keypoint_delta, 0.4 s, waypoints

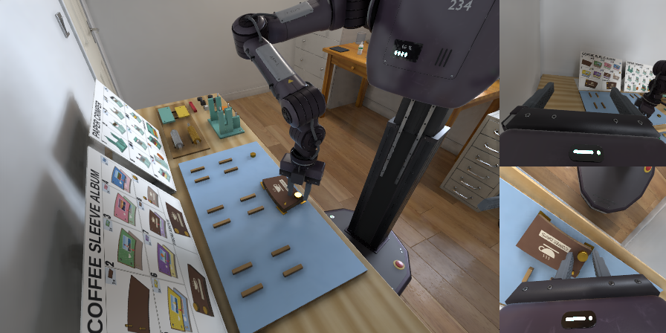R 126 526 497, 0 100 0, 90 0 -43, 36. L 366 301 187, -98 7 -16, -17 -14 98, 110. Base. Camera 571, -2 64 77, 100 3 0

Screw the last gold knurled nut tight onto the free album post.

R500486502499500499500500499 L500500499501501501501500501 B499500500
